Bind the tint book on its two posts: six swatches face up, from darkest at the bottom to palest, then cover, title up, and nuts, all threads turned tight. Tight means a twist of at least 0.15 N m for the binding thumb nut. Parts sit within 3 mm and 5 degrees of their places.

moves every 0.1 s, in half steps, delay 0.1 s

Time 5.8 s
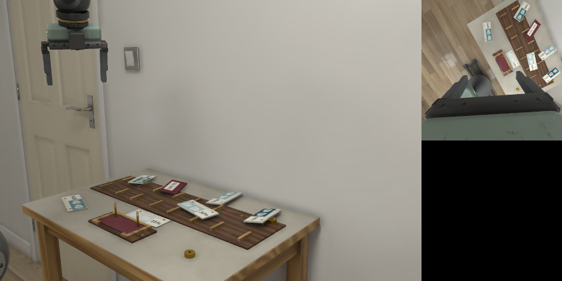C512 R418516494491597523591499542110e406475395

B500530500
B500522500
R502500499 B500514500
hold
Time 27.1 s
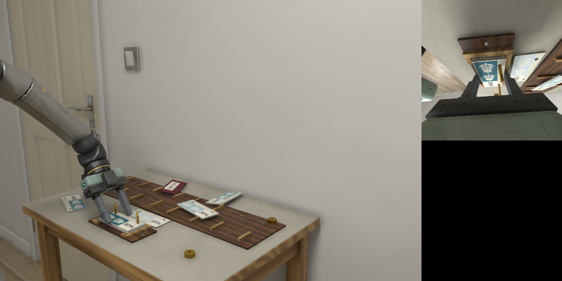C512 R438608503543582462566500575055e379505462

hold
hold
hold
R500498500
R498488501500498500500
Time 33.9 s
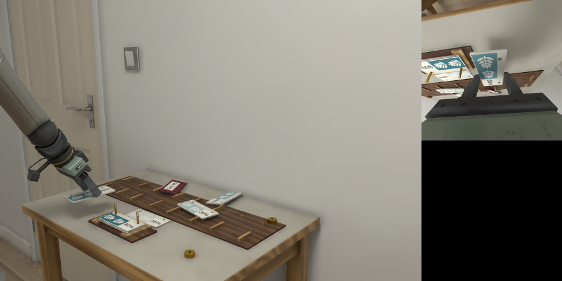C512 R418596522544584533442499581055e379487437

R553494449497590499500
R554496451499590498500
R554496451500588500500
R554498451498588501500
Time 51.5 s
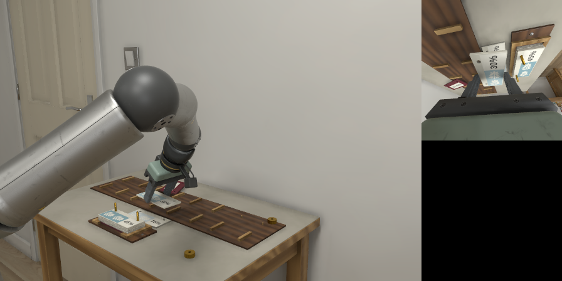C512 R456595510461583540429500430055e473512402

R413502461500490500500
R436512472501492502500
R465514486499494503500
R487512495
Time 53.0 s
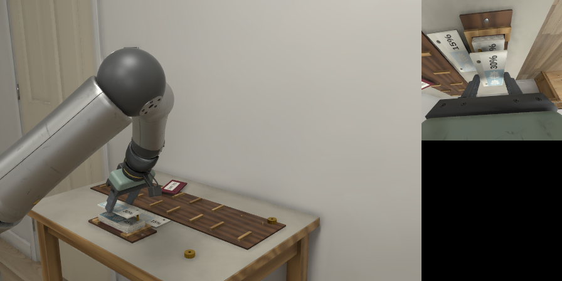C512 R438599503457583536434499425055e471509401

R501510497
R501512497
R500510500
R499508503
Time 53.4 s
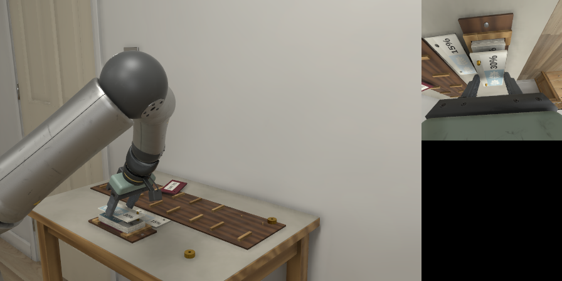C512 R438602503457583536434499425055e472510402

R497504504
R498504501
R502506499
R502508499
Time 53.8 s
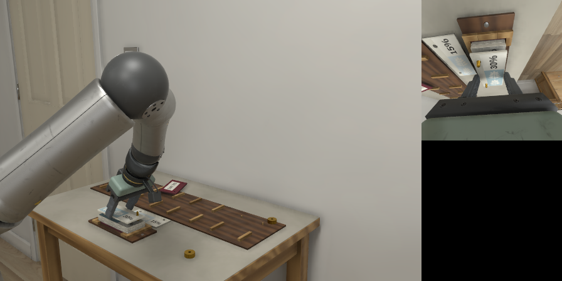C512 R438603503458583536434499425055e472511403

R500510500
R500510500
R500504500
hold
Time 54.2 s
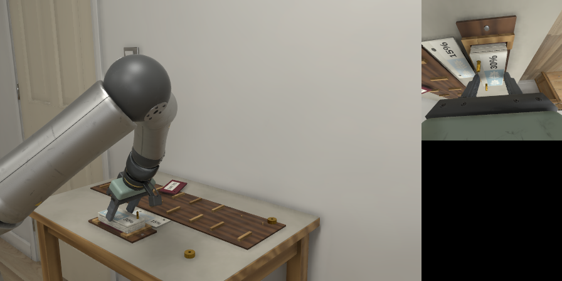C512 R438605503458583536434499425055e473511403

hold
R500500500500500500512
hold
hold
hold
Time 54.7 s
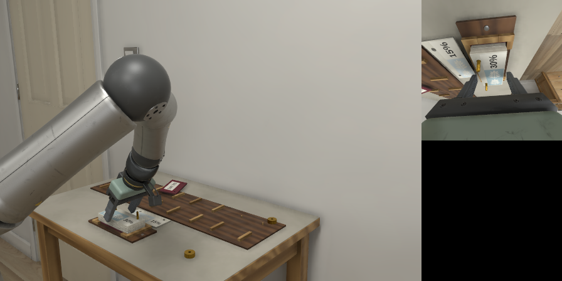C512 R438605503458583536434499425067e472511403

R502496499
R504486503
R516478510e501502497
R537474527499498498500e508512507
R556484540498496496500
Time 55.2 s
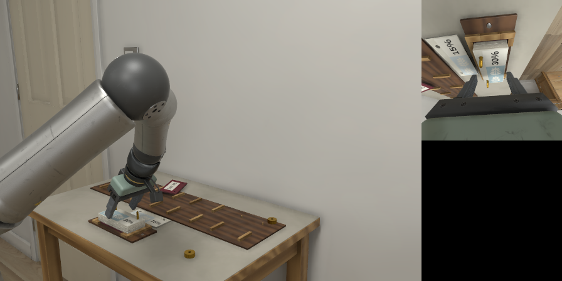C512 R440601504458583536434499425067e473512403

R564502547498496496500
R557514542498496496464
R537518527
R517514512
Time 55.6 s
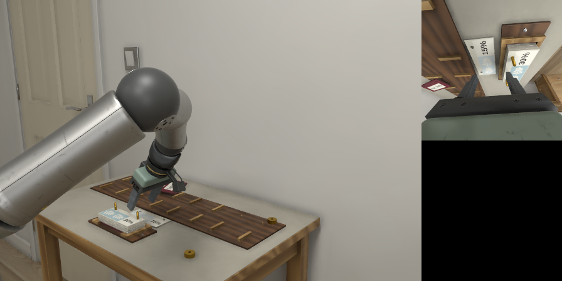C512 R453602514459585534437500422034e476518410

R506506504500500500500
hold
hold
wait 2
R498506501500500500493
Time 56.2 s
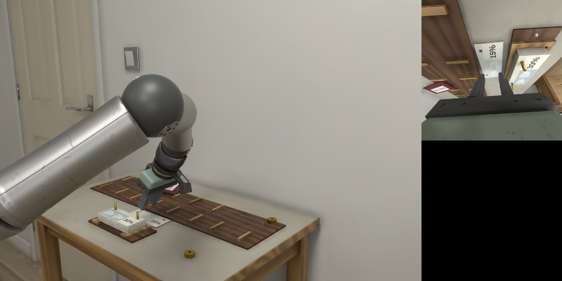C512 R454603514459585534437500422031e477519411

R495514503
R494524505
R494528505
R495526504
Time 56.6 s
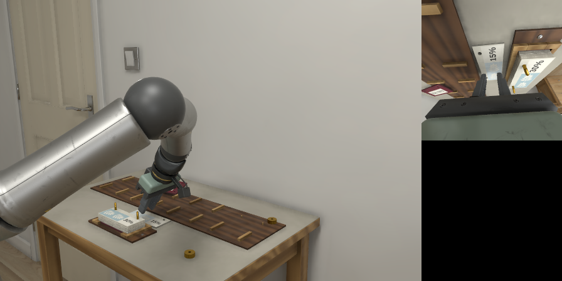C512 R453608515458585533437500422024e478521413

R497520504
R498514501
R498508501
R495506503
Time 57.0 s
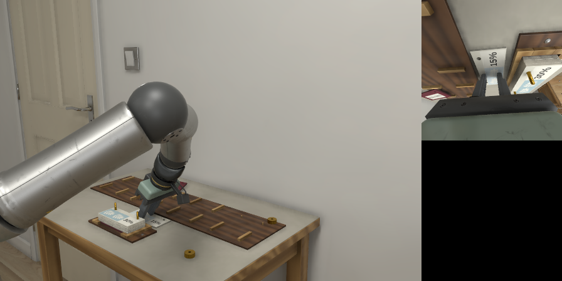C512 R453611516459585534437500422024e478522414

R488506508
R477506517
R468506526
R463506528
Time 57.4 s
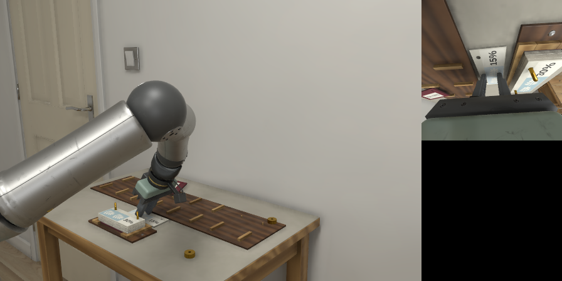C512 R449611519459585534437500422024e477522417

R459506530
R458506533
R458506533
R459506530
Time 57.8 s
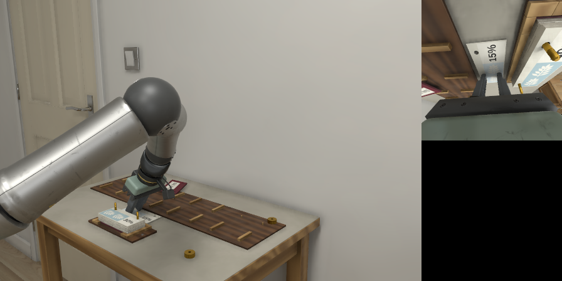C512 R441611525459585533437500422024e474521425

R459506530
R458506533
R459506535
R460506532
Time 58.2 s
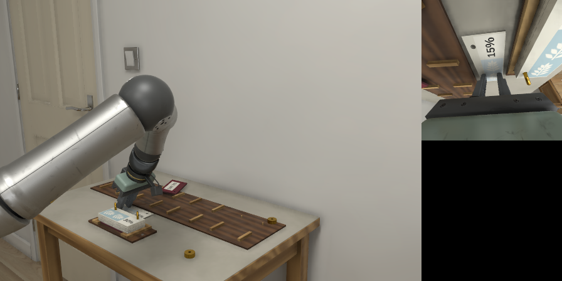C512 R432611532459585533437500422024e470521433

R460506532
R460506532
R460506532
R460506527e486508531
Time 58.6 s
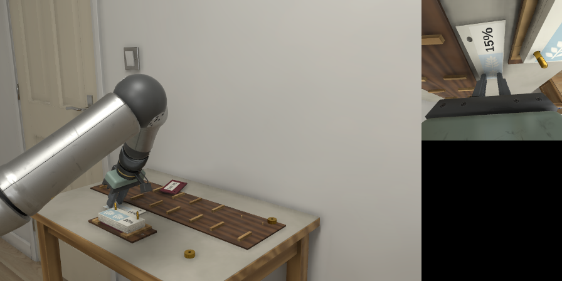C512 R424611539459585533437500422024e466521440

R460506523
R465506519
R467506515
R476506509
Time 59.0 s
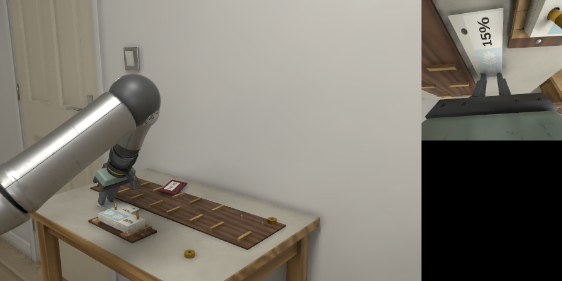C512 R417611543459585533437500422024e463521445

R483506506
hold
R496504502
R498498501
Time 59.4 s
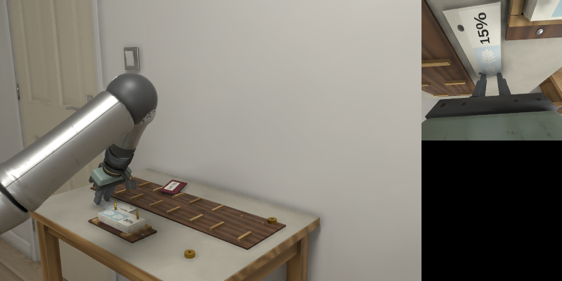C512 R415611543459585534437500422024e462521446

R502490499500500500540
R505474497500500500540
R509464496500500500536
R507468497
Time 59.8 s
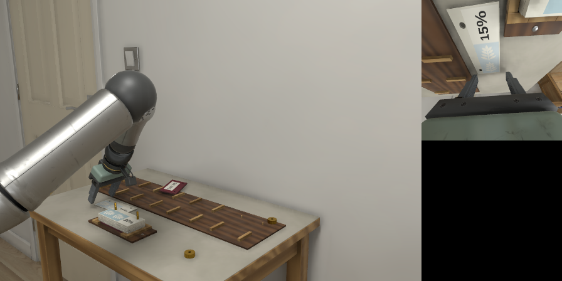C512 R415606543459585533437500422075e461518444

R505480497
R501490497
hold
hold
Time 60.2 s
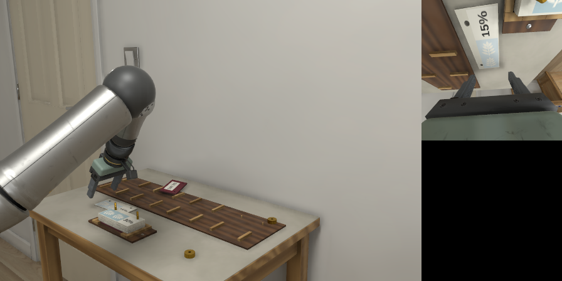C512 R416603542459585533437500422075e461517442

hold
R511500495500498500488
R523500487
R539502480501498502500
R547504474
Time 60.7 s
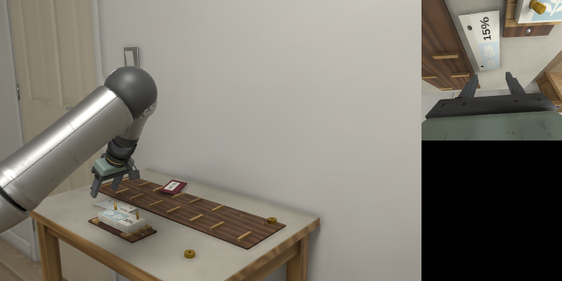C512 R419603540458585533438500422063e464518439

R544506475501498502500
R527506483
R515504493
hold
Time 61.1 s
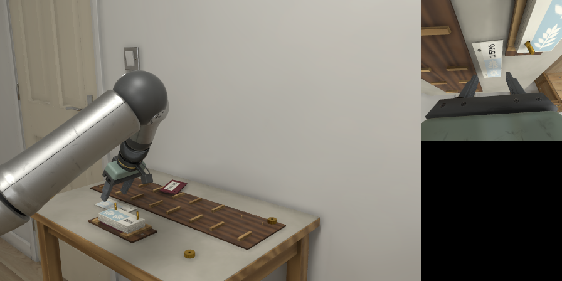C512 R427604536457584533439500421063e468519434

hold
hold
R496508502
R495518504
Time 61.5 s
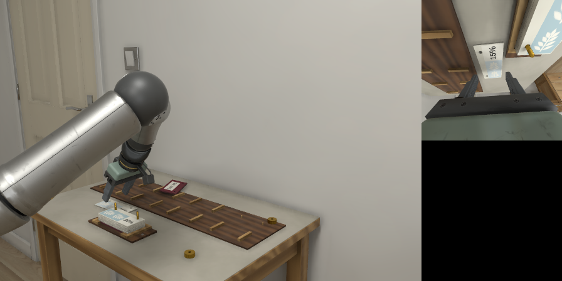C512 R427605536457584533439500421063e468519435

R494528505
R494532505
R495526503
R498516501
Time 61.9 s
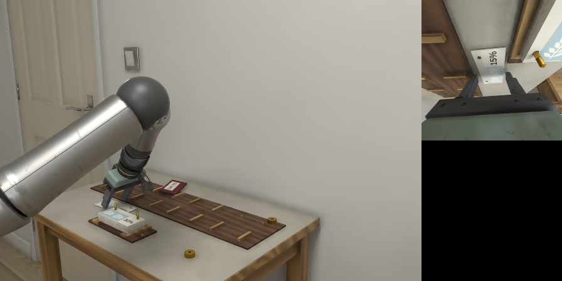C512 R426611537457584533439500421063e468522438

hold
hold
hold
R500500500500498500460
R500500500500498500460
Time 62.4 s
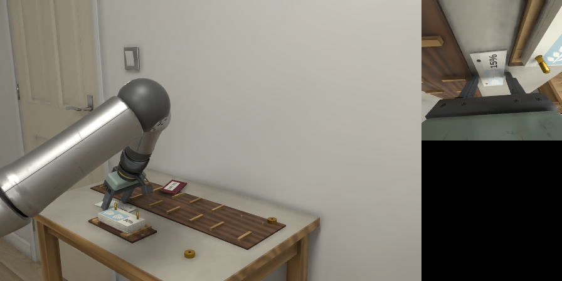C512 R426612537457584533439500421058e469523438

R500500500500500500490
R500500500500500500490
R500500500500500500490
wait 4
R500488500
R500474500
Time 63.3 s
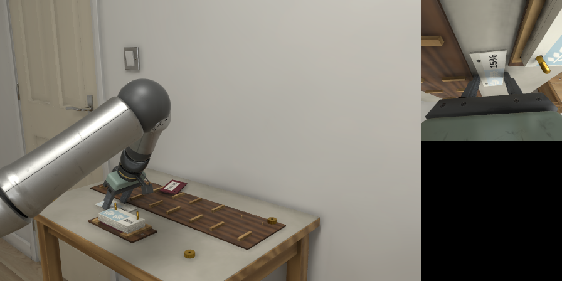C512 R426611537457584533439500420055e468522438

R501454497
R503440492
R511440471500502500500
R518450448500504500500e505464436
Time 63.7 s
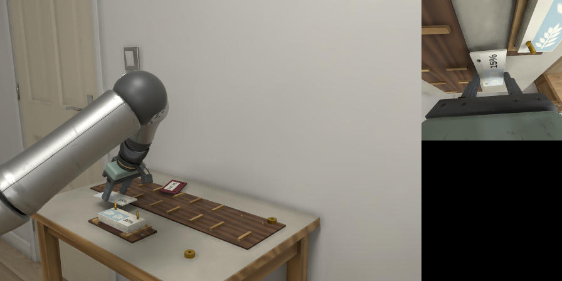C512 R426600535457584533439500421055e467516432

R529464420500504500500
R535476404500506500500
R535488400500506500500
R534498407498504501500
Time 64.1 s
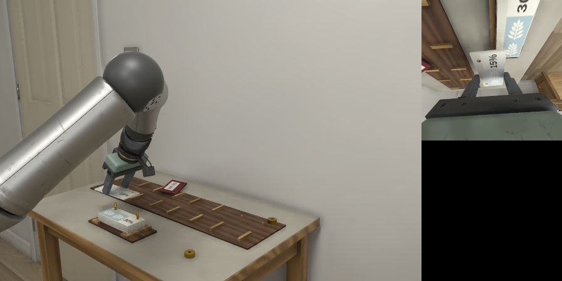C512 R433593517459584535436501424055e468508411

R527510430499504503500
R516520455
R507520477
R503516492
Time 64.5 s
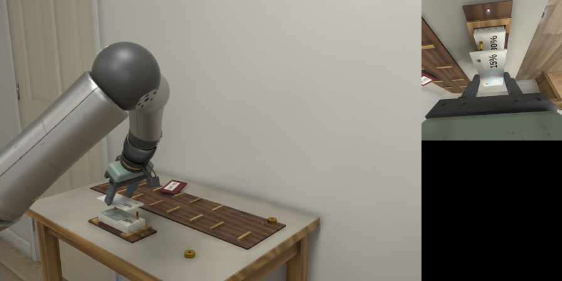C512 R438596503459584536434500425055e469507401

hold
hold
hold
hold
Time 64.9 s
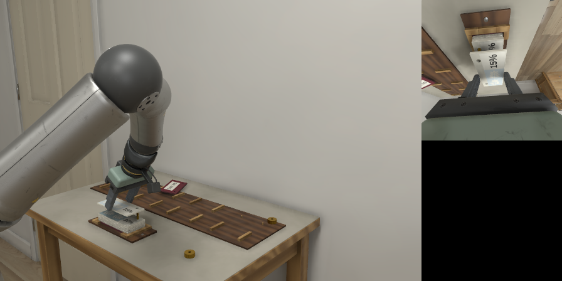C512 R438597503459584536434500425055e470508401

hold
R501502502
R501504502
R500506500
R499508498
R500510500
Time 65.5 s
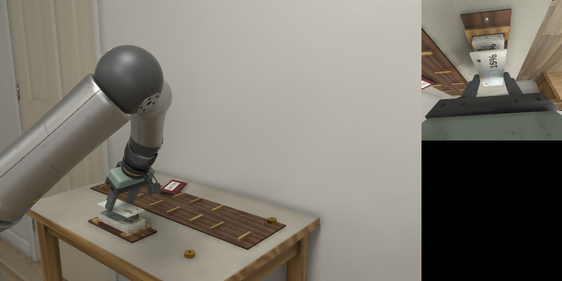C512 R438599503459584536434500425055e470508401

R500512500
R502512499
R502510499
R500510500
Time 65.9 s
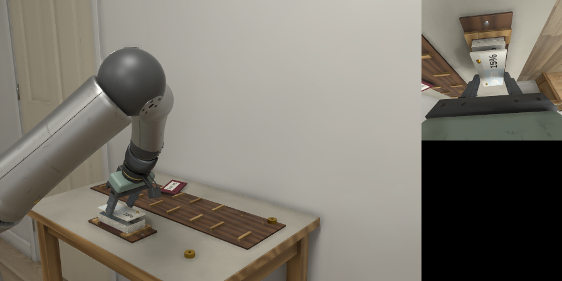C512 R438601503459584536434500425055e471509402

R498508501
R496504502
R498504501
R500506500
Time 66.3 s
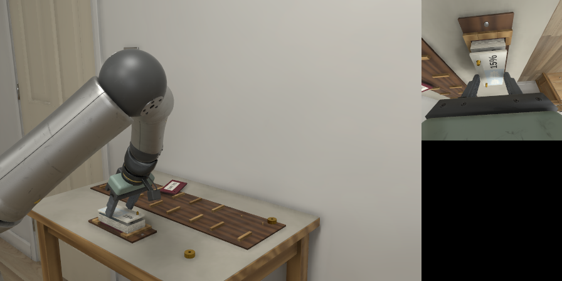C512 R438602503459584536434500425055e471510403

R502508499
R502508499
hold
hold
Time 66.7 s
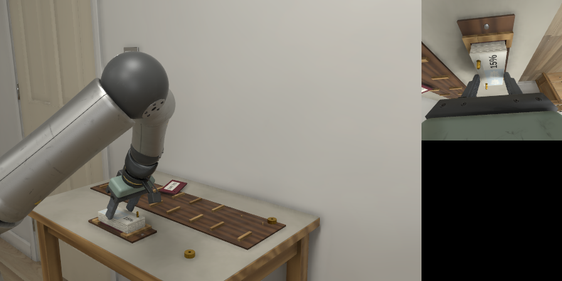C512 R438604503459584536434500425055e472510403

hold
R500500500499500498512
hold
hold
hold
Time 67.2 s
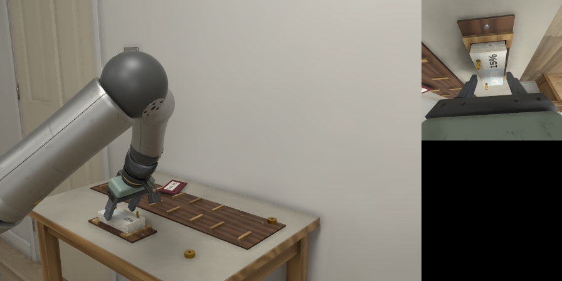C512 R438604503459584536434500425067e471510403

R501494502500502500500
R503484505
R508474523498510501500
R520470548497522504500
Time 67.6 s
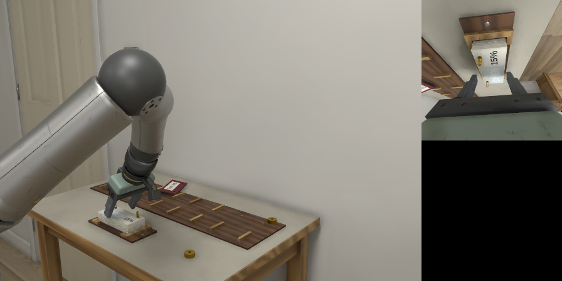C512 R439600505460584537431499428067e470508404

R530472574497532504508
R540480596496542506500
R546490609496548506500
R549496614498550505500
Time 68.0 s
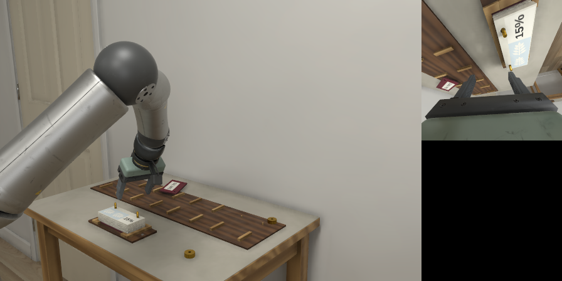C512 R447596525469584545413494451075e465507417

R549498614498550505500
R548502612499550507500
R548508612501550506500
R549512614501552506500
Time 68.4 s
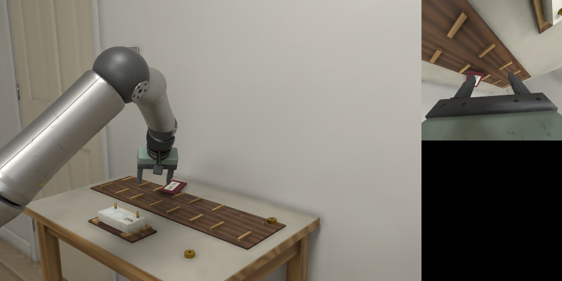C512 R458596550483583553402489487075e459510437

R545516607501548506500
R540522596503544505500
R531522572502534504500
R518520543501520502500
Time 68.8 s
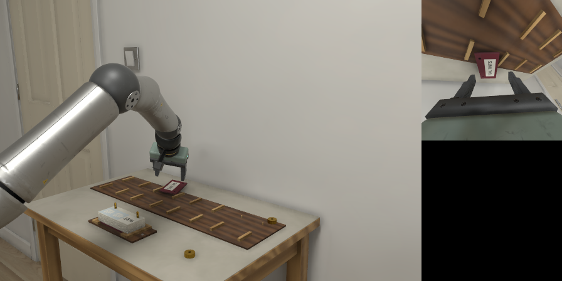C512 R467600570497582556403484518075e451518455

R510514517
R504508505
hold
hold
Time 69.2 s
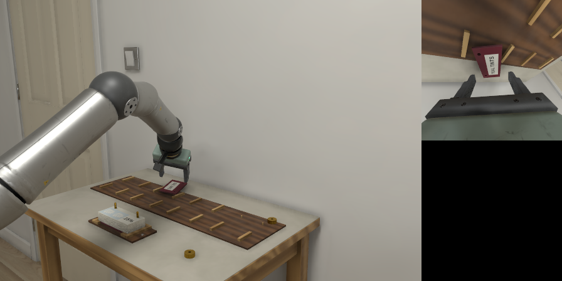C512 R468602573499582557404484522075e450520457

hold
R499510503
R501520506
R500528509500502500500
R500532509
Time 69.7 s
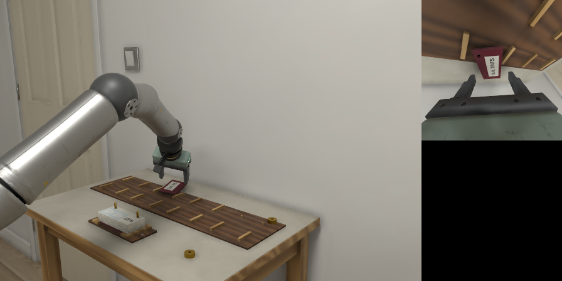C512 R468605573499582557404484522075e450523459

R499526507
R501514502
R500506500
hold
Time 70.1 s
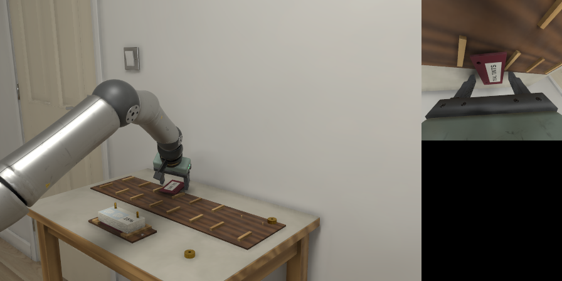C512 R468610574499582557404484522075e450525460

R500500500
R500500500500500500460
R500500500500500500460e507504497
R500500500500500500460
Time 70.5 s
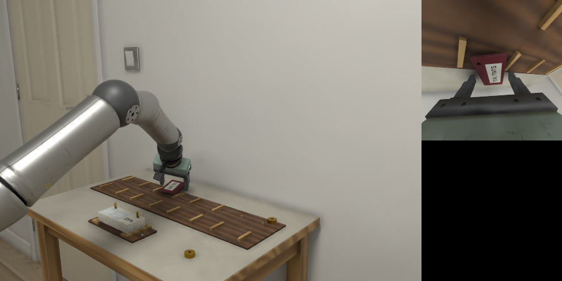C512 R468610575499582557404484522055e451525460

R502500499500500500490
R498500501500498500490
R498500501500500500490
R500500500
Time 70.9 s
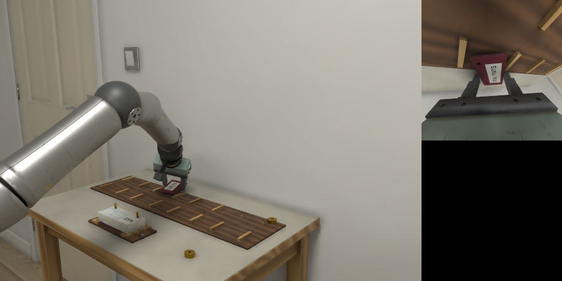C512 R468610575499582557404484522055e451525460

hold
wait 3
R499490498500498500500
R497478493500496500500
R489466472501488497500
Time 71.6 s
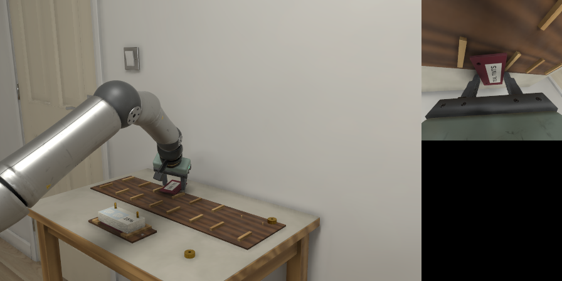C512 R468608574499582557404484521055e451524459

R481462449500478496500
R472464425500468496500
R464472409502462495500
R460476400502458495500
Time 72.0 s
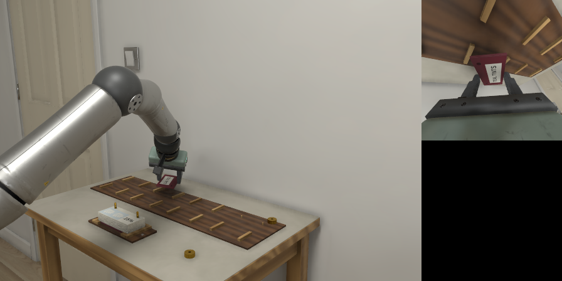C512 R463601561491582556401487503055e457513444

R457480399502456495500
R457486399503456496500
R459488398503456496500
R459490398505454496500
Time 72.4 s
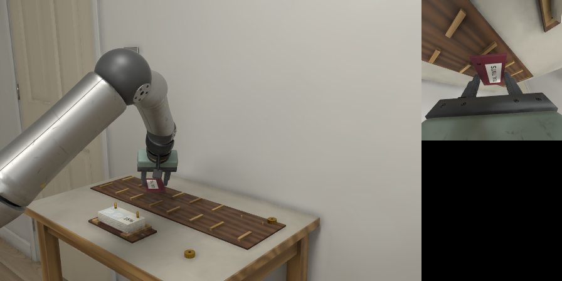C512 R453597539477581553405492471055e464508424

R458492396505454496500
R458496396505456496500
R460500400505456497500e533518419
R465504410504460498500e532524428
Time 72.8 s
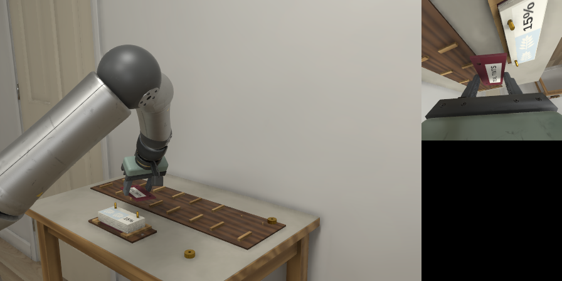C512 R444595516464581547419498441055e470509405

R472508425504468498500
R478512453503480501500
R490512478501490502500
R497506493
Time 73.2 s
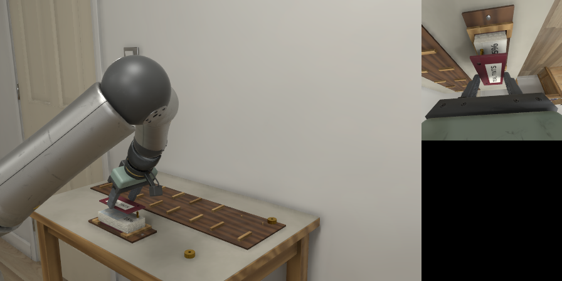C512 R439597503455580541433500426055e474513397

hold
hold
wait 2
R501502502
R501504502
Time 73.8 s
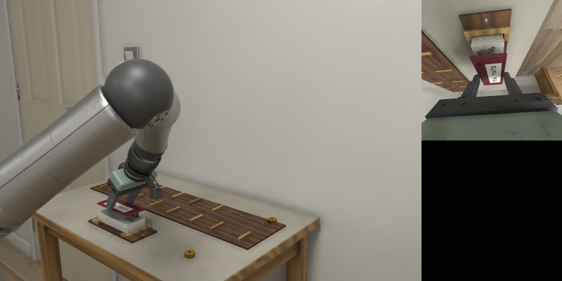C512 R438598502455580540433500425055e474513397

R500506500
R500508500
R500510500
R500510500
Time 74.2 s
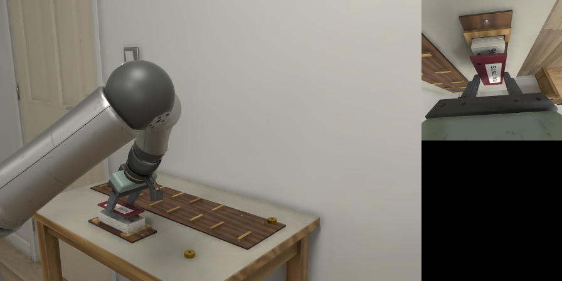C512 R438599503455580540433500425055e475514398

R501512497
R501512497
R502510499
R499506503
